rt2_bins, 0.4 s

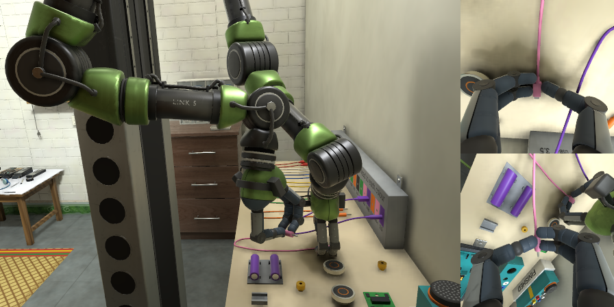R 265 -180 895, 34 19 -92, 57 73 37, 0, tips 0 -8 125, 12 7 129, -12 9 130. L 338 -64 800, 0 1 -100, -16 99 1, 8, tips 0 14 128, 12 -9 131, -12 -13 131. Base. Camera 297 -780 1225, -20 94 -27, 98 20 -5

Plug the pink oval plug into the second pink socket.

0 128 128 128 128 128 128 255 128 128 128 128 128 128 128 128 128 128 128 128 128 128 128 255 128 110 113 128 141 118 128 143 119 128 128 128
